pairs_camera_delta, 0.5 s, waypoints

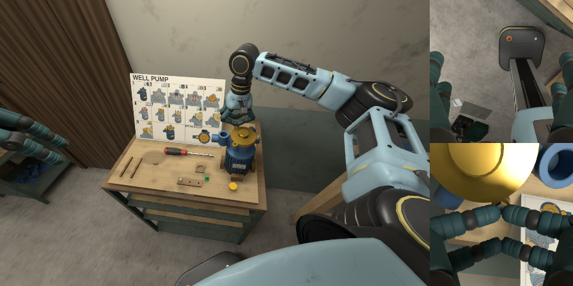R 77 -73 574, 0 66 75, -100 4 -4, 0, tips 19 -8 109, 19 8 109, -19 6 108, -19 -6 108. L -305 30 221, 0 66 75, 91 -31 27, 112, tips 19 66 131, 19 -66 131, -19 -66 131, -19 66 131. Base. Head -24 49. Camera 1391, 0 -66 -75

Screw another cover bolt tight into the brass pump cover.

R: position x=+19 y=+9 z=-7 rotation rx=+0.1 ry=+47.0 rz=+53.0 grip=-1 thumb thumb_x=+0 thumb_y=+7 thumb_z=-4 index index_x=+0 index_y=-10 index_z=-8 middle middle_x=+0 middle_y=-8 middle_z=-6 ring ring_x=+0 ring_y=+8 ring_z=-6 | L: position x=+0 y=+0 z=+0 | base forward=+0 left=+0 turn_left=+0.0
